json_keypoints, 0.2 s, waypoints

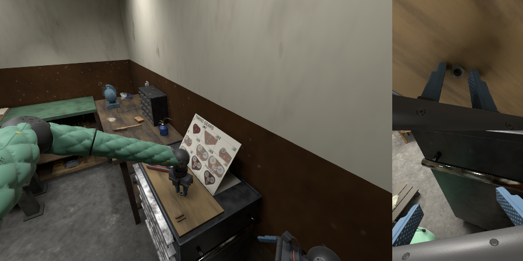R 515 -203 9, 35 74 -57, 92 -40 4, 110. L 767 116 34, 0 0 -100, -48 -88 0, 35. Base. Camera 153 4 730, 87 5 -49, 6 -100 0
{"right": {"points": [472.9, -292.7, 77.2, 455.5, -177.6, 6.1, 574.6, -229.4, 11.8]}, "left": {"points": [767.2, 115.7, 153.7, 754.1, 91.6, 33.8, 780.2, 139.6, 33.7]}, "base": [0.0, 0.0, 0.000]}

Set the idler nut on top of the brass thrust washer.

{"right": {"points": [473.0, -292.7, 77.4, 455.6, -177.6, 6.1, 574.7, -229.4, 11.9]}, "left": {"points": [767.3, 116.1, 148.4, 754.3, 92.0, 28.4, 780.5, 140.0, 28.4]}}
